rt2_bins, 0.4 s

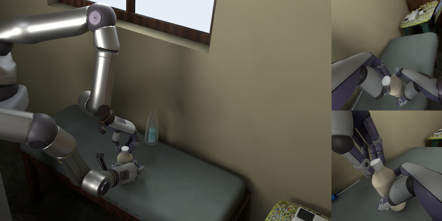R 448 288 60, -43 73 -53, 87 49 -2, 78, tips 14 13 140, 27 99 141, 6 116 138, -18 116 134. L 460 275 154, 0 1 -100, -80 -60 -1, 19, tips 7 -33 136, 24 -68 137, 6 -69 138, -13 -64 134. Camera 832 -688 989, -19 82 -53, 96 27 7

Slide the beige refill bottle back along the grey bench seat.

0 150 89 145 128 128 128 13 130 117 126 129 139 125 128 128 128 128 128 128 128 128 128 128 128 128 244 129 128 128 127 129 127 128 127 129 128 128 128
